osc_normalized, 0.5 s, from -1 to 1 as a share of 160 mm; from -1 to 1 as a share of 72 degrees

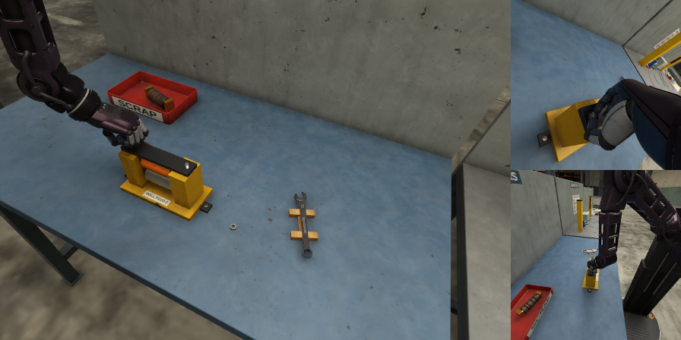R 153 -481 122, 0 0 -100, -71 -70 0, 3, tips 14 28 90, 15 51 92, 6 37 62, -8 34 55, -18 33 50. Base. Camera -327 -205 573, 34 -60 -72, -84 -54 5

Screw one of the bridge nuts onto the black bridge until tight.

[0.015, 0.007, 0.001, -0.007, -0.006, -0.702, 1.00, 0.004, 0.030, -0.016, 0.009, -0.059, -0.018, 0.000, 0.000, -0.030, 0.000, -0.001, -0.015, 0.005, 0.000, -0.014, 0.000, 0.000, 0.000]
